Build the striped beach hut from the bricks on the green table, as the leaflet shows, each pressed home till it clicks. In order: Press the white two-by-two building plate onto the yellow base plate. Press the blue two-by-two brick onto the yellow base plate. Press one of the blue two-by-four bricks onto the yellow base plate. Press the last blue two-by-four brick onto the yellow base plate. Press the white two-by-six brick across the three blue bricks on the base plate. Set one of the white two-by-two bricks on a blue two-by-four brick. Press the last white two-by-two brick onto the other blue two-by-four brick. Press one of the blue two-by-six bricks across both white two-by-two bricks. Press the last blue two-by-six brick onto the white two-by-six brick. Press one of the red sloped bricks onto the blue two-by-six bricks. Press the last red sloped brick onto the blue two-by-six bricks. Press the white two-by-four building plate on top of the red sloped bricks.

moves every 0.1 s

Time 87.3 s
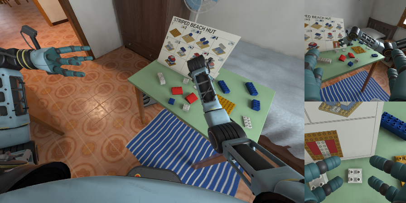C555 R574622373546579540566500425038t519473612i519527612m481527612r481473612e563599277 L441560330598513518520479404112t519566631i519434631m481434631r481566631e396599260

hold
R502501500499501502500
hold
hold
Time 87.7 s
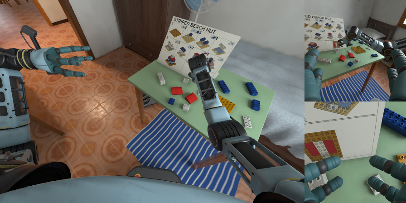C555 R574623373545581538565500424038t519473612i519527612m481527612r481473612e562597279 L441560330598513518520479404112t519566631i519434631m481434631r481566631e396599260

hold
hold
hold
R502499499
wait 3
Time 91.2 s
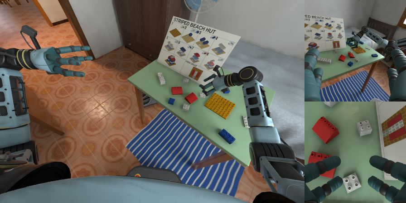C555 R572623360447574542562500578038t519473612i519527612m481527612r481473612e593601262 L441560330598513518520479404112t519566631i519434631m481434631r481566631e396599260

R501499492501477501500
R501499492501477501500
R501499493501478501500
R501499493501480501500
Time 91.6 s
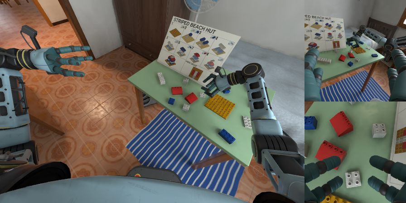C555 R572623357436572527539500592038t519473612i519527612m481527612r481473612e594596267 L441560330598513518520479404112t519566631i519434631m481434631r481566631e396599260

R501499495500485501500
R500499496500490501500
hold
hold
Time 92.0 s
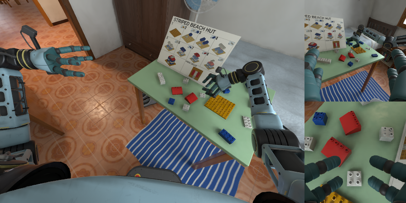C555 R572622356433571520528500596038t519473612i519527612m481527612r481473612e593593270 L441560330598513518520479404112t519566631i519434631m481434631r481566631e396599260

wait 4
R500500499
hold
hold
R499505498
R498510498
R497519497500500499500
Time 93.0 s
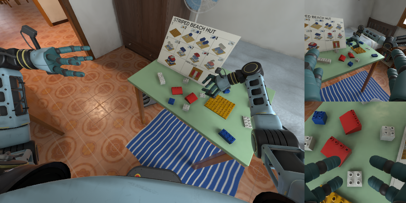C555 R572624356433572520528500596038t519473612i519527612m481527612r481473612e593593270 L441560330598513518520479404112t519566631i519434631m481434631r481566631e396599260

R496525497
R496526497
R497522498
R499515498
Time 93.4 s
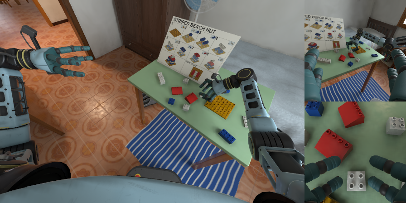C555 R570633355433572519528500596038t519473612i519527612m481527612r481473612e592596269 L441560330598513518520479404112t519566631i519434631m481434631r481566631e396599260

R500508499
R500503499
hold
hold
Rt500503497i500497497m500496497r500504497
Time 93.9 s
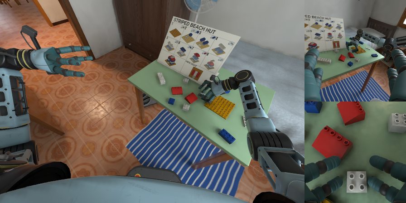C555 R570634355434572520528500596038t519473612i519527612m481527612r481473611e591596269 L441560330598513518520479404112t519566631i519434631m481434631r481566631e396599260

Rt500509497i500491497m500490497r500510497
Rt500510498i500490498m500490498r500510498
Rt500508499i500490499m500490499
R500501498t500505500i500495500m500501500r500499500
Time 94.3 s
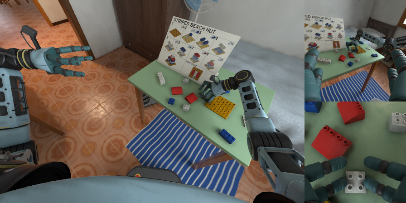C555 R570634355434572520528500596020t519482609i519518609m481520610r481480610e591596269 L441560330598513518520479404112t519566631i519434631m481434631r481566631e396599260

Rt500500499i500499499m500498499r500502499
Rt500501499i500498498m500495497r500506497
Rr500506497
Rt500501499i500498498
R501501499r500504498
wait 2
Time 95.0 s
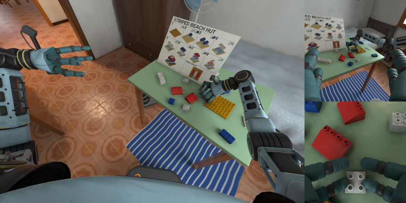C555 R570635355434572520528500596014t519485607i519514607m481520609r481481608e591596269 L441560330598513518520479404112t519566631i519434631m481434631r481566631e396599260

hold
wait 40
R501498498
R501493498
R503485494500503500500
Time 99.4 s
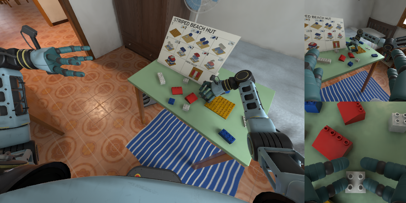C555 R570634355434572520528500596014t519485607i519514607m481518608r481482608e591596269 L441560330598513518520479404112t519566631i519434631m481434631r481566631e396599260

R505478490500506500500t500501500i500499500m500495498r500504499
R510473481500510500500t500502500i500498500m500495498r500505498
R514472474500514501500i500497499m500494497
R518478467500518501500t500502499r500506497e521515454
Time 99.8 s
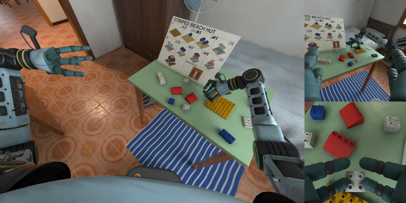C555 R573626350437573527538499592010t519486607i519513607m481518609r481482609e596600261 L441560330598513518520479404112t519566631i519434631m481434631r481566631e396599260

R519485464500520501500i500498499m500493496r500507496
R520496463500520501500i500498499m500492496r500508496
R519505464500519501500t500501499i500498498m500492495r500508495
R517513469500517500500t500501499i500498498m500491495r500509495
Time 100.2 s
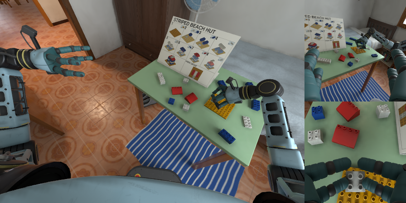C555 R580623338445572541559499581007t519487606i519511605m481518609r481482609e601605243 L441560330598513518520479404112t519566631i519434631m481434631r481566631e396599260

R513516476500513500500t500502499i500498498m500490494r500510494
R508515485500508500500i500498499
R504512492i500498499m500489493r500511493
Rt500501499i500498499
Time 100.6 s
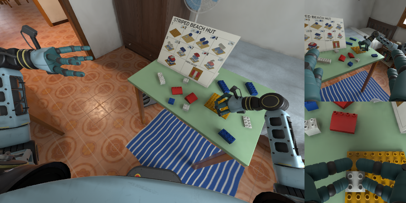C555 R584628332450572548569499573003t519489605i519508604m481518609r481482609e601607233 L441560330598513518520479404112t519566631i519434631m481434631r481566631e396599260

R501503498500501500500i500499501m500490494r500510494
Rt500499500i500501501
Rm500491495r500509495
Ri500502501m500492495r500508495
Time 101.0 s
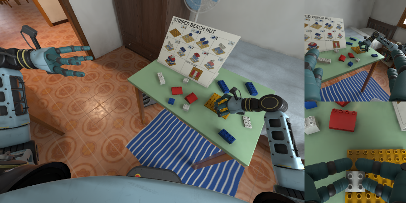C555 R584629332450572548569499572003t519489606i519508604m481518609r481482609e601608232 L441560330598513518520479404112t519566631i519434631m481434631r481566631e396599260

Rt500499500
R499500499499499499500t500501500m500491495r500509495
R499501499498499498500i500499500
R499502499497499497500i500499499m500490494r500510494
R499503499496499497500
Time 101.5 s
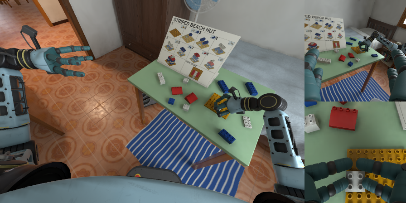C555 R584629332452574546569499573004t519489606i519509605m481518609r481482609e601607233 L441560330598513518520479404112t519566631i519434631m481434631r481566631e396599260

R499503499496499497500i500500499m500491495r500509495
R499503499496499498500t500499500i500501501
Rm500492495r500508495
R500502499499500499500
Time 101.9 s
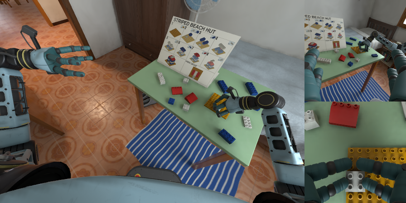C555 R583631332453578542568501573005t519488606i519509605m481518609r481482609e602606234 L441560330598513518520479404112t519566631i519434631m481434631r481566631e396599260

R500502499
R500503499r500509495
R500503499m500491495
R500503499i500499500
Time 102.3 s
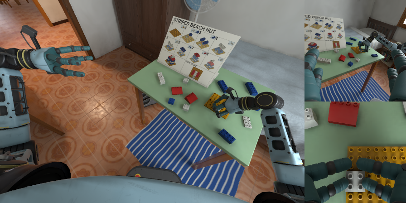C555 R583632332454578542568500573005t519488606i519509605m481518609r481482609e602606234 L441560330598513518520479404112t519566631i519434631m481434631r481566631e396599260

Ri500499499m500491494
R500502499
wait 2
R500505499
R499508500
R499510500
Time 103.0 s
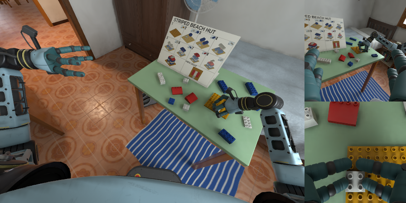C555 R584632332454578543568500573004t519488606i519509604m481518608r481482609e602607234 L441560331598513518520479404112t519566631i519434631m481434631r481566631e396599260

R499511500t500501500r500509494
R499509500
Rm500490495r500510495
R500505499r500510495
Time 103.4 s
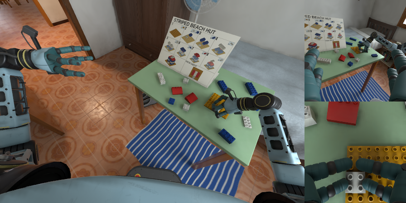C555 R584633333454578543568500573003t519489606i519509604m481518607r481482607e602607235 L441560331598513518520479404112t519566631i519434631m481434631r481566631e396599261

R501501498
R501500498
R501499498
Rr500510495
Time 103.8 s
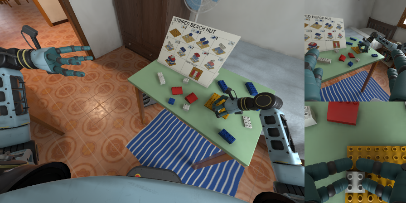C555 R583633332454578542568500573003t519489606i519509604m481518608r481482608e602607234 L441560331598513518520479404112t519566631i519434631m481434631r481566631e396599260

R500499499m500491495
Rm500491495r500509495
Rt500499500i500501500
Ri500501500m500492495
Ri500501501m500492496r500508496
Rt500496502i500505503m500496498r500504498
Rt500489505i500512506m500504502r500497502
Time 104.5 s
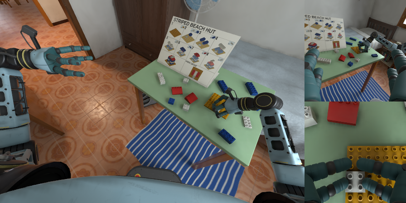C555 R583633332454578542568500573006t519488606i519510605m481518608r481482609e601607234 L441560330598513518520479404112t519566631i519434631m481434631r481566631e396599260

Rt500485506i500517507m500509504r500491504
R500500499t500488504i500515505m500511504r500489504
Rt500493502
Rr500496501
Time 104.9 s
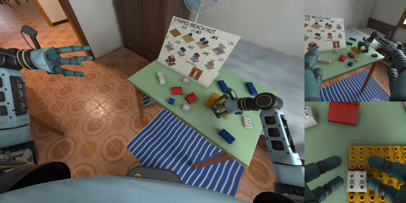C555 R583633332454578542568500573037t519473612i519526612m481526611r481473612e602607234 L441560330598513518520479404112t519566631i519434631m481434631r481566631e396599260

Ri500502501m500505502
hold
hold
R500493499m500504502
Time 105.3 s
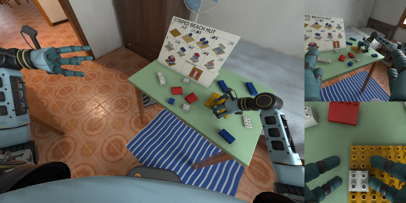C555 R583633332454578543568500573040t519472612i519528612m481527612r481472613e602607234 L441560330598513518520479404112t519566631i519434631m481434631r481566631e396599260

R500486500
R500476500
R500470499m500500499
R500470499m500499499
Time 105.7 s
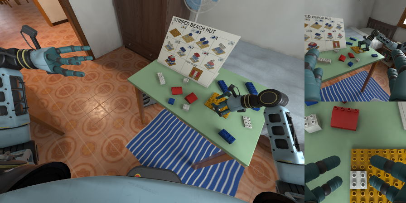C555 R583626332454578542568500573040t519472612i519528612m481529613r481472613e603605235 L441560330598513518520479404112t519566631i519434631m481434631r481566631e395599260

R500475499
R500484500
hold
hold
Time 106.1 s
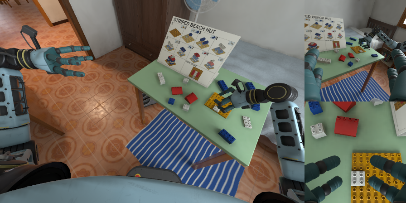C555 R583620332454578542568500573040t519472612i519528612m481528613r481472613e604604237 L441560330598513518520479404112t519566631i519434631m481434631r481566631e396599260

hold
hold
Rt500495506i500505506m500505506r500495506
Rt500483515i500517515m500516515r500483515
Rt500471518i500529518m500529518r500471518
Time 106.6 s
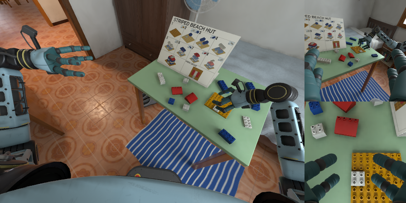C555 R583620332454578542568500573061t519461623i519538622m481538622r481462622e604604237 L441560330598513518520479404112t519566631i519434631m481434631r481566631e396599260

Rt500472512i500528513m500528513r500472513
Rt500479504
Ri500513501m500513501r500487501
Ri500507500
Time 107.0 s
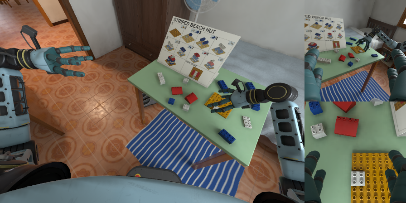C555 R583620332454578542568500573112t519434631i519564631m481564632r481436632e604604237 L441560330598513518520479404112t519566631i519434631m481434631r481566631e396599260

hold
R499500499t500506500i500494500m500494500r500506500
R495500500500499500500t500512500i500488500m500488500r500512500
R488499501501497501500t500512500
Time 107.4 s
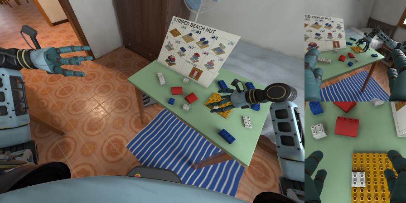C555 R583620332454578542568501574104t519440631i519560632m481560632r481440632e604604237 L441560330598513518520479404112t519566631i519434631m481434631r481566631e396599260

R475499504502495502500t500511500i500490499m500490499r500510499
R462498507503493503500t500512500i500490499m500490499r500510499
R448498510503491504500t500512500i500489500m500489500r500511500
R440498512504489505500t500511500i500488500m500489500r500512500
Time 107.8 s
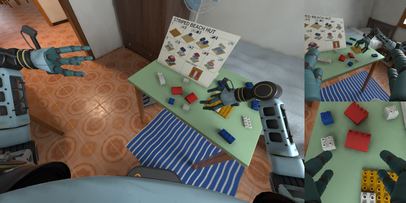C555 R569619335447575540561501579073t519457631i519546631m481546631r481454631e601606240 L441560330598513518520479404112t519566631i519434631m481434631r481566631e395599260

R436498513504488506500t500511500i500488500m500488500r500512500
R435498513504488506500t500505500i500490500m500489500r500510500
R435498512504488506500t500504500i500495500m500495500r500505500
R436499512504488506500t500501500i500499500m500499500r500501500
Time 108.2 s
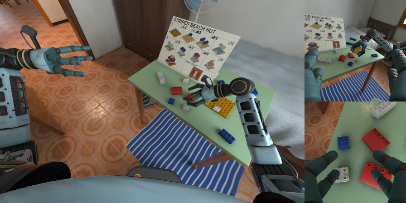C555 R546619339437570535549501587055t519465631i519536631m481536631r481464631e593608248 L441560330598513518520479404112t519566631i519434631m481434631r481566631e396599260

R440499511504489506500t500506499i500493499m500493499r500507499
R447498510503491505500t500501500i500499500m500499500r500501500
R460498507502493504500t500505499i500492499m500491499r500508499
R474498505502495503500t500498500i500501500m500501500r500499500
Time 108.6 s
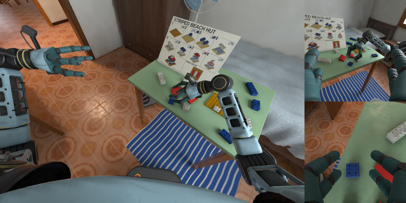C555 R529619342430565529539500592047t519469631i519531631m481531631r481468631e585609256 L441560330598513518520479404112t519566631i519434631m481434631r481566631e396599260

R487500502
hold
hold
hold
hold
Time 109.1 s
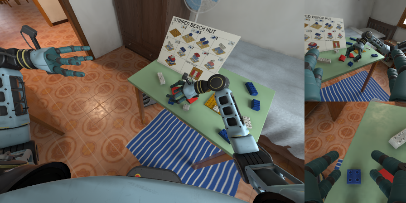C555 R526619343429564529538500593051t519466631i519534631m481534631r481466631e583609257 L441560330598513518520479404112t519566631i519434631m481434631r481566631e396599260

R500503499
R499508498
R499514498
R499519498
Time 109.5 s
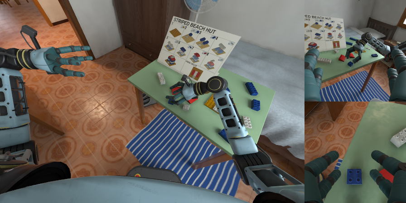C555 R526622343429564529538500593051t519466631i519534631m481534631r481466631e583610256 L441560330598513518520479404112t519566631i519434631m481434631r481566631e396599260

R499520498
R499519498
R500513499500500500500
R501508499
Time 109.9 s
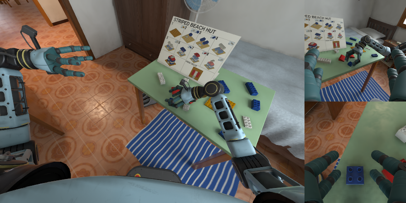C555 R525628342429564529538500593051t519466631i519534631m481534631r481466631e582611254 L441560330598513518520479404112t519566631i519434631m481434631r481566631e396599260

R501504499
hold
hold
hold
Rt500506500i500494500m500494500r500506500
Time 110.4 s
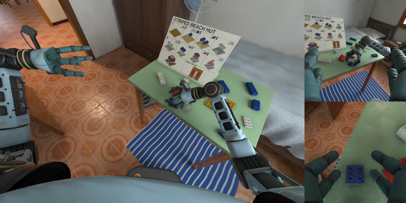C555 R526629342429564529538500593051t519466631i519534631m481534631r481466631e582611254 L441560330598513518520479404112t519566631i519434631m481434631r481566631e396599260

Rt500512500i500488500m500488500r500512500
Rt500512500i500488500m500488500r500512500
Rt500502500i500496500m500496500r500504500
Rt500509498i500486496m500485496r500515496
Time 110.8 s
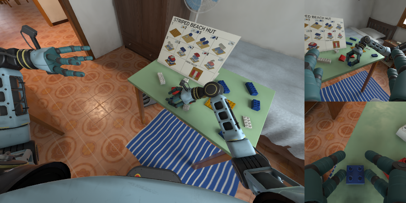C555 R526629342429564529538500593031t519476631i519523631m481523631r481476631e582611254 L441560330598513518520479404112t519566631i519434631m481434631r481566631e396599260

Rt500503499i500495499m500495499r500505499
Rt500512497i500484495m500483495r500517495
Rt500515494i500478490m500472488r500528488
Rt500514494i500479490m500472487
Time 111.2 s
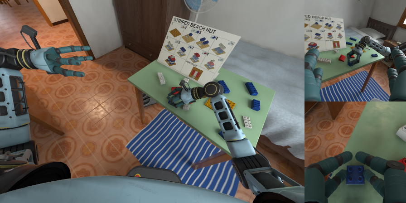C555 R526629342429564529538500593000t519491626i519504624m481521631r481479631e582611254 L441560330598513518520479404112t519566631i519434631m481434631r481566631e396599260

Rt500492504i500512505m500499501r500501501
hold
R501496499t500490504
R502492499m500497500r500503500
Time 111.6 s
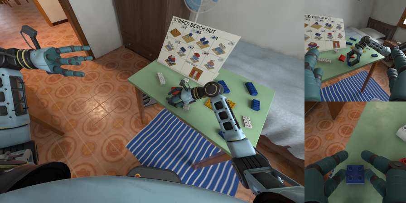C555 R526628342429564529538500593021t519481631i519518631m481523632r481477632e582611254 L441560330598513518520479404112t519566631i519434631m481434631r481566631e396599260

R508486499500501500500r500504499
R516481499500502500500m500496499r500505499
R529478499500504500500
R541478499500506500500m500495499r500505499
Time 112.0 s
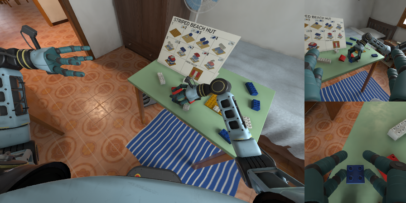C555 R532622342430564531540500591024t519480631i519520631m481522632r481478632e585610254 L441560330598513518520479404112t519566631i519434631m481434631r481566631e396599260

R553481498500508500500m500495498r500506498
R559485498500509500500m500494498
R562489498500509500500r500506498e519495487
R563492498500509500500r500506498
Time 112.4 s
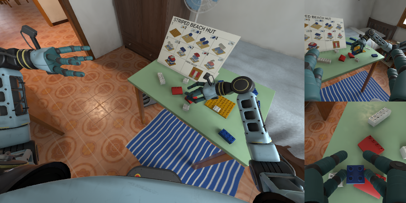C555 R552617342434564538550500587024t519480631i519520631m481522632r481478631e593608250 L441560330598513518520479404112t519566631i519434631m481434631r481566631e396599260

R563496498500509500500m500493498r500507498
R564499498500510500500
R564502498500510500500m500492498
R563505498500510500500
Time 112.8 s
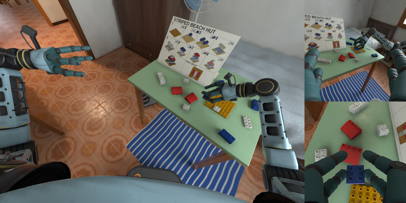C555 R574616342438564546559500580024t519480631i519520631m481522632r481478631e598606245 L441560330598513518520479404112t519566631i519434631m481434631r481566631e396599260

R561508499500509500500m500492497r500508498
R558512499500509499500m500491497
R550515499500507499500
R539516498500506499500r500509498
